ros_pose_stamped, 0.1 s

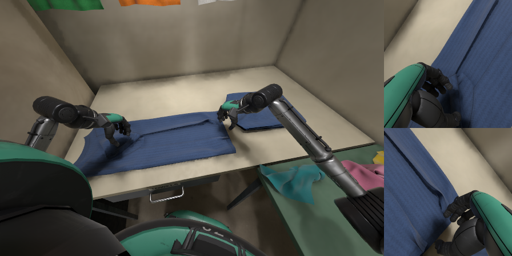R 510 1 922, -1 -2 -100, 66 75 -3, 42, tips 15 19 124, 21 76 125, 4 75 125, -13 76 122, -28 78 109. L 306 381 939, -15 -1 -99, -99 -2 15, 42, tips 15 -19 125, 21 -75 126, 4 -76 125, -13 -76 122, -28 -77 110. Base. Head 17 46. Camera 111 24 1341, 61 21 -77, 29 -96 -2
right_pose: {position: {x: 0.5101, y: 0.0008, z: 0.9218}, orientation: {x: -0.352, y: -0.936, z: 0.013, w: 0.001}}
right_gripper: {position: 0.0415}
right_thumb: {thumb_x: 0.0149, thumb_y: 0.0189, thumb_z: 0.1244}
right_index: {index_x: 0.0213, index_y: 0.0756, index_z: 0.1253}
right_middle: {middle_x: 0.0040, middle_y: 0.0752, middle_z: 0.1251}
right_ring: {ring_x: -0.0125, ring_y: 0.0757, ring_z: 0.1219}
right_little: {little_x: -0.0280, little_y: 0.0780, little_z: 0.1094}
left_pose: {position: {x: 0.3064, y: 0.3807, z: 0.9391}, orientation: {x: 0.711, y: -0.700, z: -0.048, w: 0.055}}
left_gripper: {position: 0.0418}
left_thumb: {thumb_x: 0.0149, thumb_y: -0.0185, thumb_z: 0.1247}
left_index: {index_x: 0.0211, index_y: -0.0750, index_z: 0.1256}
left_middle: {middle_x: 0.0041, middle_y: -0.0756, middle_z: 0.1253}
left_ring: {ring_x: -0.0126, ring_y: -0.0758, ring_z: 0.1216}
left_little: {little_x: -0.0279, little_y: -0.0774, little_z: 0.1096}
base: {forward: 0.0000, left: 0.0000, turn_left: 0.000}
head: {pan: 0.299, tilt: 0.798}

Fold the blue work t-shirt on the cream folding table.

right_pose: {position: {x: 0.4987, y: -0.0088, z: 0.9255}, orientation: {x: -0.277, y: -0.961, z: 0.009, w: 0.002}}
right_thumb: {thumb_x: 0.0149, thumb_y: 0.0186, thumb_z: 0.1244}
right_index: {index_x: 0.0213, index_y: 0.0755, index_z: 0.1253}
right_middle: {middle_x: 0.0039, middle_y: 0.0751, middle_z: 0.1251}
right_ring: {ring_x: -0.0126, ring_y: 0.0755, ring_z: 0.1219}
right_little: {little_x: -0.0279, little_y: 0.0779, little_z: 0.1094}
left_pose: {position: {x: 0.3466, y: 0.3549, z: 0.9482}, orientation: {x: 0.671, y: -0.740, z: -0.035, w: 0.039}}
left_gripper: {position: 0.0417}
left_thumb: {thumb_x: 0.0150, thumb_y: -0.0184, thumb_z: 0.1247}
left_index: {index_x: 0.0212, index_y: -0.0746, index_z: 0.1256}
left_middle: {middle_x: 0.0041, middle_y: -0.0755, middle_z: 0.1254}
left_ring: {ring_x: -0.0126, ring_y: -0.0754, ring_z: 0.1216}
left_little: {little_x: -0.0278, little_y: -0.0781, little_z: 0.1096}
base: {forward: -0.0001, left: -0.0002, turn_left: -0.001}
head: {pan: 0.298, tilt: 0.798}
